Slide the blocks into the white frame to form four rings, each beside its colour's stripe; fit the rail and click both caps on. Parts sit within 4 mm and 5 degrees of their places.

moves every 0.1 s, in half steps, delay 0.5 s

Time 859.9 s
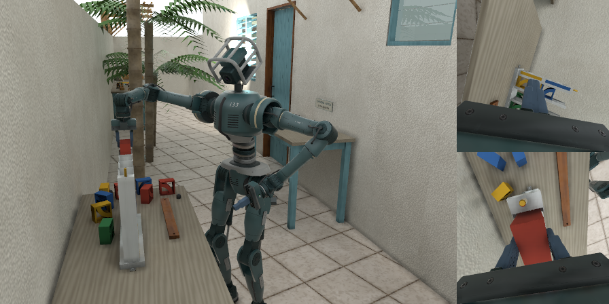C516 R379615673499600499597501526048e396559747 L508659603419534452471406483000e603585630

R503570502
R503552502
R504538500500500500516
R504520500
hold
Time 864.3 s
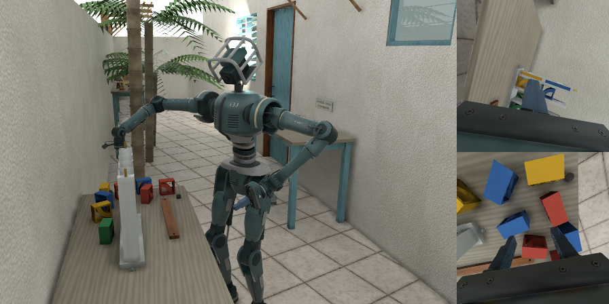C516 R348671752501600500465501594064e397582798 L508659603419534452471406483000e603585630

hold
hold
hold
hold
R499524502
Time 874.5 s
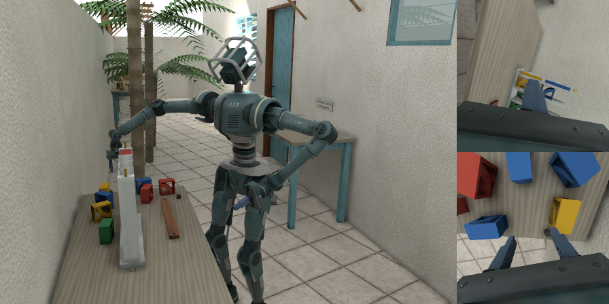C516 R337678768501600500416500446064e397587796 L508659603419534452471406483000e603585630

hold
B500500501
B496497508
B490491521
B483483535
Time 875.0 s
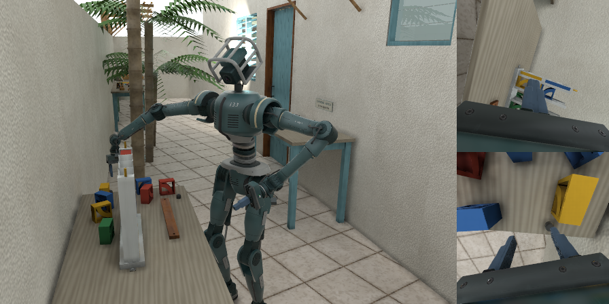C516 R335683774500600500416500445064e397591794 L508659603419534452471406483000e603585630

B477477547
B473472558
B470468566
B468466570
B467465571
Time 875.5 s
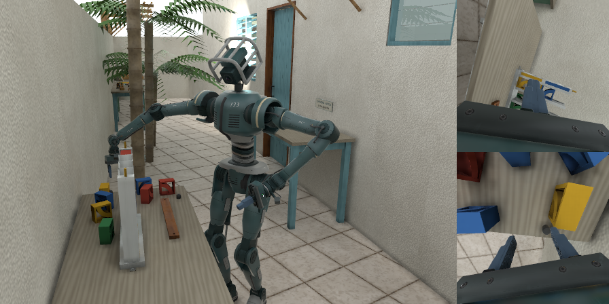C516 R333683770500600500419500442064e395591793 L514660606421534449472406482000e606585635

B468466570
B471469565
B474474556
B479479545
B485484533
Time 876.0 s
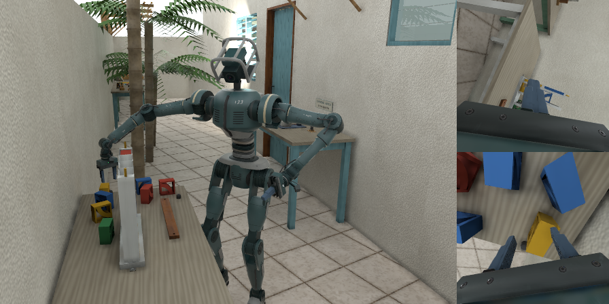C516 R328683745500600500437500422064e381591784 L545659636438534430477406475000e628585691

B491491519
hold
hold
hold
hold
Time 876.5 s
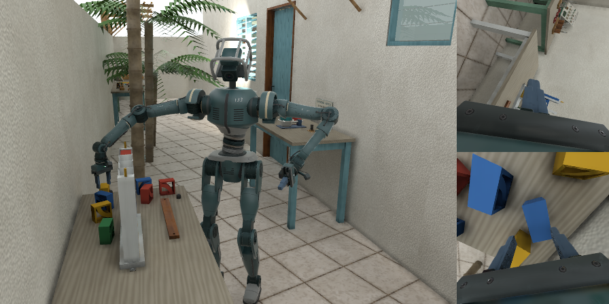C516 R329683727500600500454500411064e373591774 L563659662453534419483406471000e633585732

hold
hold
hold
R499524497
R499548494500502500500
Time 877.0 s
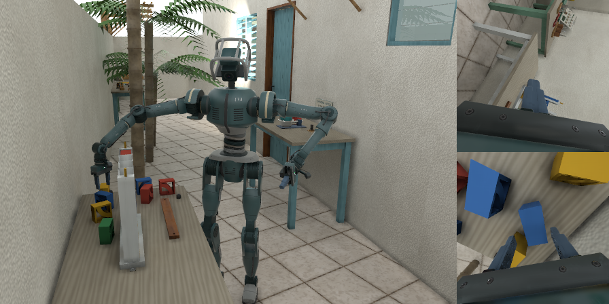C516 R329683725500600500455500411064e373591774 L564659663454534418483406471000e633585734

R499554494
R498546499502502501500
R499540502
R500534500500500500460
R500520500500500500460
R500506500500500500460
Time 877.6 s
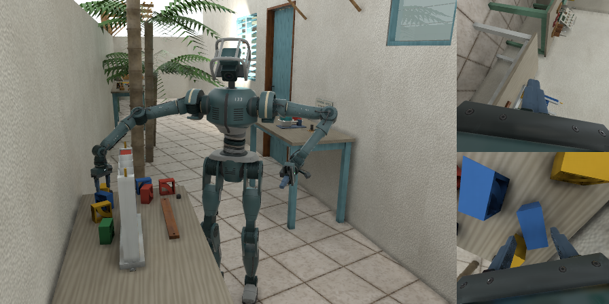C516 R329690725500600500454500411064e375597769 L564659663454534418483406471000e633585735

R500500500500500500460
R500500500500500500490
R500500500500500500490
R500500500500500500490
hold
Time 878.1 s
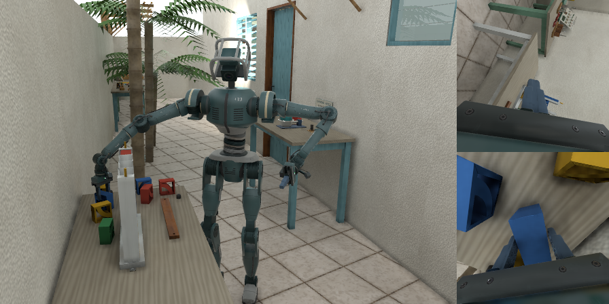C516 R329698725500600500453500412048e378603764 L564659663454534418483406471000e633585735

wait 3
R500474500
R498446499
R498410499
R501384498
R503372495
R509374486498506499500
R520378472499518502500
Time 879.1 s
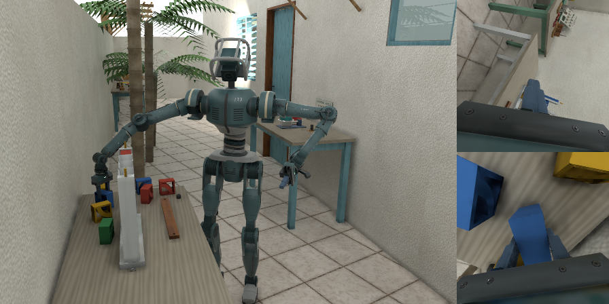C516 R328693724500600501453501412048e376598767 L564659663454534418483406471000e633585734

R528380459499532502500
R536384451500542500500
R539388446500548500500e501470484 Le501500498
R542392441500550500500e504466474
R544392442499550502500
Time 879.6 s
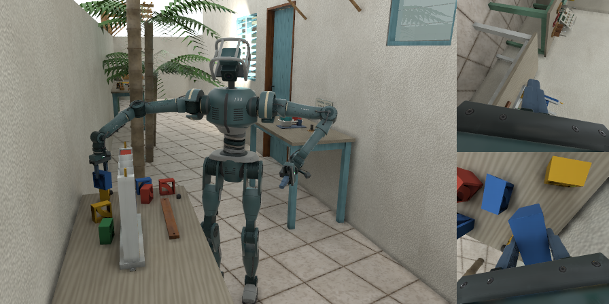C516 R331661722500600500448500415048e371582781 L564659663454534418483406471000e633585735

R545394441499550502500
R545394441498550499500
R545394441498550499500
R545394441499548502500
R544396442499544502500
